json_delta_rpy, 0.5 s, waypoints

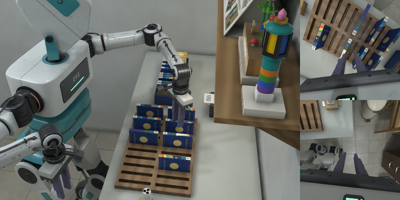R 269 -350 181, 0 0 -100, 0 -100 0, 32. L 519 163 148, -2 -1 -100, -76 65 1, 32. Base. Camera 841 -971 1191, -29 73 -62, 93 36 -1

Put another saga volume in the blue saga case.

{"right": {"position": {"x": 0.0, "y": -0.1, "z": 0.0}, "rotation": {"roll": 0.1, "pitch": 0.0, "yaw": 0.0}}, "left": {"position": {"x": 67.3, "y": -139.0, "z": -22.3}, "rotation": {"roll": 0.8, "pitch": -1.6, "yaw": -34.5}}}
